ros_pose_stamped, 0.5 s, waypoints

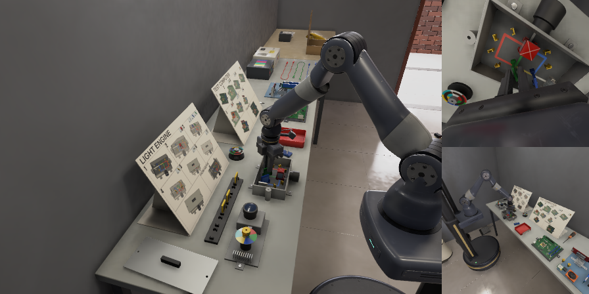R 453 -296 45, 1 -1 -100, -56 83 -1, 13. Base. Camera 508 721 771, 11 -84 -53, -99 -11 -2
pose: {position: {x: 0.4530, y: -0.2962, z: 0.0450}, orientation: {x: -0.295, y: 0.956, z: -0.003, w: 0.002}}
gripper: {position: 0.0130}
base: {forward: 0.0000, left: 0.0000, turn_left: 0.000}

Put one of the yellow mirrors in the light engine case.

pose: {position: {x: 0.5097, y: -0.2678, z: 0.0907}, orientation: {x: -0.469, y: 0.883, z: 0.000, w: -0.002}}
gripper: {position: 0.0160}
base: {forward: 0.0000, left: -0.0002, turn_left: 0.000}
